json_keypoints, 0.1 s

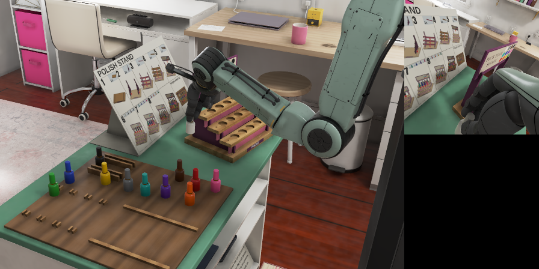R 420 -385 164, 26 -10 -96, -33 -94 1, 5, tips 19 43 148, 31 67 151, 8 67 150, -14 51 68. Base. Camera 480 900 803, -6 -87 -48, -100 6 2
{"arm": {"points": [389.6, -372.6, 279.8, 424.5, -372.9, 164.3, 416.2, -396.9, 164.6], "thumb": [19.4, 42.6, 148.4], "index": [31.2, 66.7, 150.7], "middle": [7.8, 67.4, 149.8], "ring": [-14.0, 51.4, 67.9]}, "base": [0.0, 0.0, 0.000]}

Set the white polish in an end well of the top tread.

{"arm": {"points": [366.6, -407.2, 305.4, 397.4, -412.5, 189.1, 389.9, -431.0, 189.7], "thumb": [21.4, 55.2, 144.6], "index": [29.2, 58.7, 147.8], "middle": [7.4, 61.6, 147.1], "ring": [-13.4, 51.6, 67.0]}, "base": [0.0, 0.1, -0.001]}
